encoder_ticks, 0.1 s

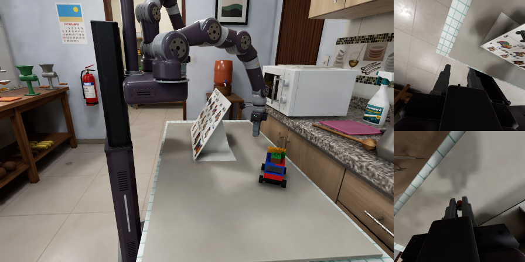R joints -13 69 19 60 0 31 61, 533 -82 873, 1 0 -100, -75 -66 -1, 15. L joints 40 -7 35 118 0 35 -41, 266 363 1138, 0 0 -100, -2 -100 0, 40. Torso joints 858. Base. Camera -119 -949 1262, 32 88 -34, 94 -34 1
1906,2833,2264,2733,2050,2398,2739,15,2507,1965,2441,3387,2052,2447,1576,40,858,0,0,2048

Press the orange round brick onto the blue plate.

1960,2729,2318,2843,2047,2346,2676,8,2506,1965,2441,3387,2052,2447,1576,40,858,0,0,2048
